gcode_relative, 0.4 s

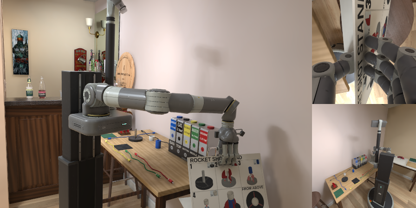R 584 408 176, 2 -1 -100, 85 -53 2, 0, tips 0 -13 176, 30 9 177, 0 10 176, -30 11 176. Base. Camera 1119 -687 622, -68 72 -15, 72 69 5

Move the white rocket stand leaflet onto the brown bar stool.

G91 G1 X-23.8 Y7.8 Z-12.6 A0.2 B-0.2 C2.6 S0.0
M100 (middle) 0.0 1.1 1.3
